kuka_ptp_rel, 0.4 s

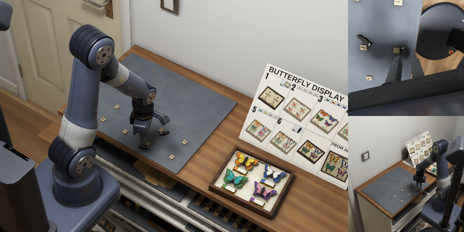R joints 11 23 120 -1 37 58, 350 -55 70, 1 -1 -100, -93 -37 0, 21. Torso joints 527. Base. Camera -619 -777 1443, 59 37 -72, 55 -83 3

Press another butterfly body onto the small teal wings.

PTP_REL {A1 -1.46, A2 3.03, A3 1.10, A4 0.63, A5 -3.91, A6 -0.25}
